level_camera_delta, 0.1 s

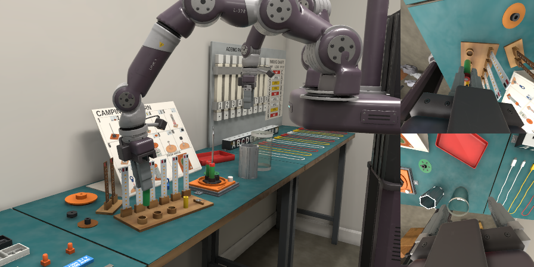R 204 153 1530, 0 100 0, 25 0 97, 94. L -136 293 892, 15 98 12, -61 -1 79, 17. Base. Camera 407, 0 18 98, 100 -2 0

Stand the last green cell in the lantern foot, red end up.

R500500500500500500500 L546482513500525499483 B500500500
